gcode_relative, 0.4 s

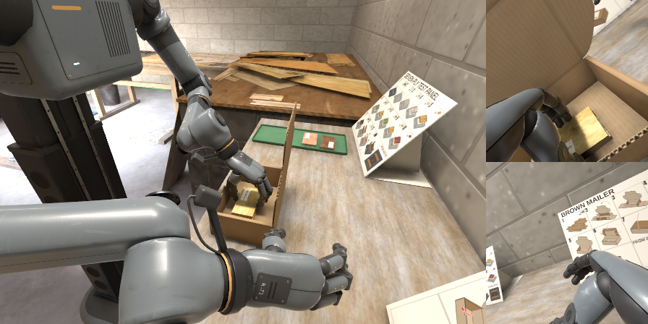R 605 -208 154, 20 86 -47, 98 -22 0, 70, tips 17 4 124, 28 90 125, 6 90 125, -16 90 121. L 461 7 31, 1 0 -100, -100 1 -1, 51, tips 16 -9 124, 26 -77 124, 6 -77 125, -14 -42 56. Base. Camera 572 -460 454, -22 82 -53, 96 26 0

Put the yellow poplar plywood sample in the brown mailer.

T1 G91 G1 X0.0 Y0.0 Z0.0 A0.0 B0.0 C0.0 S69.7
T2 G91 G1 X0.1 Y-0.3 Z0.8 A0.0 B0.0 C0.0 S52.3
T2 M100 (thumb) -1.3 16.3 0.8
T2 M100 (index) 0.5 -7.6 0.7
T2 M100 (middle) 0.0 -6.3 1.5
